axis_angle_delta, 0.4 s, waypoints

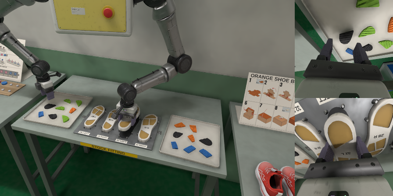R -67 -128 68, -1 0 -100, 32 95 0, 61. L 121 359 79, 0 0 -100, -64 -77 0, 58. Base. Camera -895 -210 767, 83 -2 -55, 1 -100 5

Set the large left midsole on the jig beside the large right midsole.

right position: -0.5 -0.2 -0.4; rotation: 0.16 -0.04 0.99 2.8; gripper: 4.6
left position: 0.1 0.0 0.0; rotation: 0.33 -0.94 -0.07 0.1
base: 0.0 0.0 0.0
